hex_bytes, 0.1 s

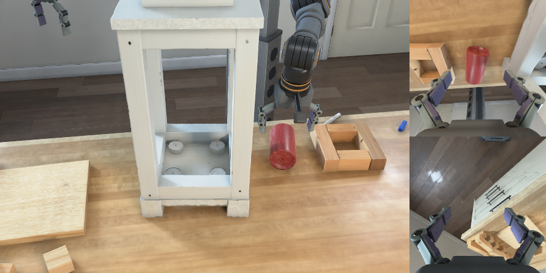R -448 495 1179, 0 100 0, 78 0 -62, 106. L 189 616 837, -1 98 19, -100 0 -4, 106. Camera 736, -1 60 80, 100 2 0

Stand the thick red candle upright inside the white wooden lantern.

8008008008008008000017F880681381C80F82F010
